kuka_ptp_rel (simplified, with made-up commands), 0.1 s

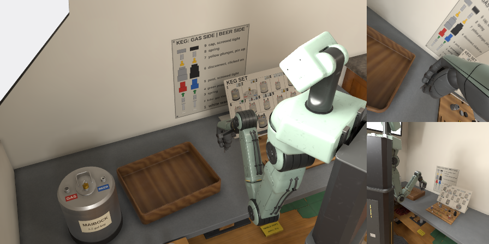R joints 35 8 137 3 -107 -4, 458 -232 942, -1 -1 -100, 87 -49 0, 3, tips 20 45 148, 31 67 150, 8 67 149, -14 52 67. Torso joints 601. Base. Camera -234 819 2115, 51 -58 -64, -76 -64 -3

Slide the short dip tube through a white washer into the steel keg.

PTP_REL {A1 -3.25, A2 0.31, A3 0.30, A4 -0.63, A5 -0.10, A6 0.68}
GRIP(0.0)
